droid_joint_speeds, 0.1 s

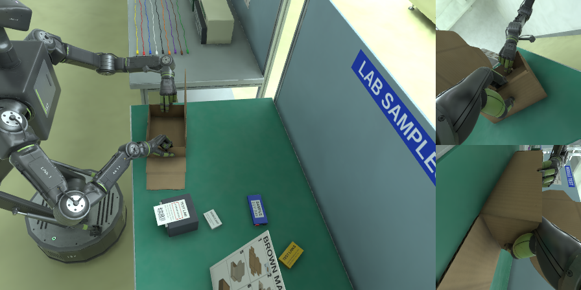R joints 52 45 -77 108 17 -33 -10, 540 -98 27, 77 -9 -63, 16 99 5, 0, tips 9 40 123, 24 49 125, 7 51 124, -10 43 56, -22 42 51. L joints 43 28 -24 65 102 -88 -79, 516 146 52, -2 -48 -88, 2 88 -48, 3, tips 17 -39 120, 24 -57 125, 4 -56 125, -10 -43 56, -22 -42 51. Torso joints 380. Base. Camera 531 -946 1117, 15 62 -77, 99 -12 10

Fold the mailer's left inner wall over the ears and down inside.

[0.00, 0.00, 0.00, -0.01, 0.01, 0.00, 0.00, 1.00, 0.000, 0.000, 0.000, 0.000, 0.000, 0.000, 0.000, 0.000, 0.000, 0.000, 0.000, 0.000, 0.000, 0.000, 0.000, -0.02, -0.03, -0.01, -0.09, -0.02, 0.01, -0.10, 1.00, 0.000, 0.000, 0.000, 0.000, 0.000, 0.000, 0.000, 0.000, 0.000, 0.000, 0.000, 0.000, 0.000, 0.000, 0.000, -0.001, 0.000, 0.000, 0.00]
